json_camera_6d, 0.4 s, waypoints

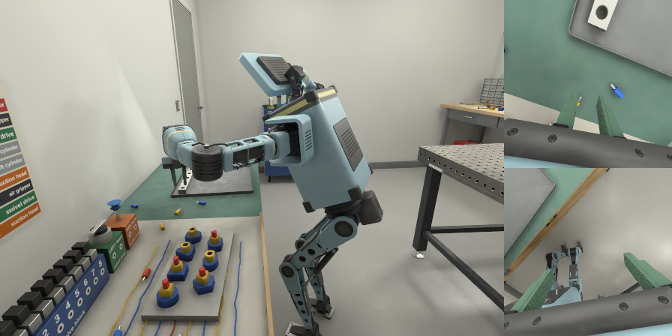R 184 -352 1584, 4 94 33, 49 -30 82, 110. L -300 61 1139, 5 94 33, 98 -10 16, 29. Base. Camera 528, -4 -94 -33
{"right": {"position": [0.184, -0.352, 1.584], "rotation": [-0.868, -0.132, 0.478, 0.494, -0.301, 0.816], "gripper": 0.110}, "left": {"position": [-0.300, 0.061, 1.139], "rotation": [-0.187, -0.314, 0.931, 0.981, -0.105, 0.162], "gripper": 0.029}, "base": [0.000, 0.000, 0.000]}

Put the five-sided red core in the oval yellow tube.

{"right": {"position": [0.184, -0.352, 1.584], "rotation": [-0.868, -0.132, 0.478, 0.495, -0.300, 0.816], "gripper": 0.110}, "left": {"position": [-0.328, 0.009, 1.288], "rotation": [-0.247, -0.312, 0.918, 0.968, -0.116, 0.221], "gripper": 0.029}, "base": [0.000, 0.000, 0.000]}
